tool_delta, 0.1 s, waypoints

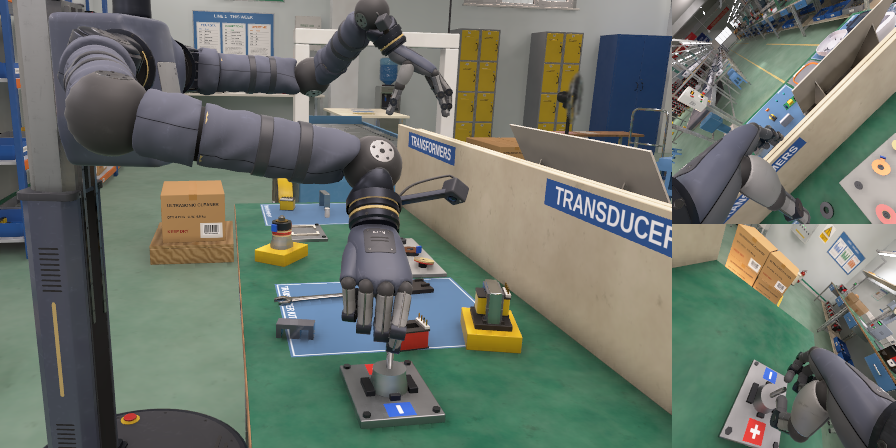R 64 297 624, -1 100 -7, 4 -7 -100, 10, tips 18 29 106, 17 65 108, 6 44 74, -10 40 64, -21 39 59. L 175 74 1304, 0 100 0, -100 0 2, 96, tips 15 12 123, 21 -106 124, 4 -106 125, -13 -107 122, -28 -104 102. Base. Camera 358, 1 24 97, 100 -2 0

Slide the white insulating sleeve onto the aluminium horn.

R496434471501502481501t500500499i500500500m500501499r500500501l500500500 L500500500 B500500500
